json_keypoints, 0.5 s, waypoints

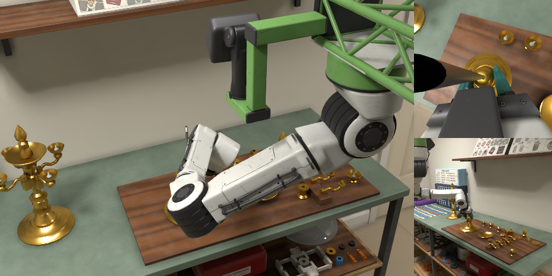R 809 204 115, 53 31 -79, 50 -86 0, 47. Base. Camera -322 543 1035, 79 -28 -54, -36 -93 -4
{"arm": {"points": [745.6, 167.5, 210.1, 791.8, 233.2, 115.0, 825.4, 175.4, 114.8]}, "base": [0.0, 0.0, 0.000]}

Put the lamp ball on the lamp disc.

{"arm": {"points": [746.1, 168.0, 210.1, 787.8, 240.7, 114.5, 829.9, 168.2, 114.6]}, "base": [-0.1, 0.0, 0.000]}
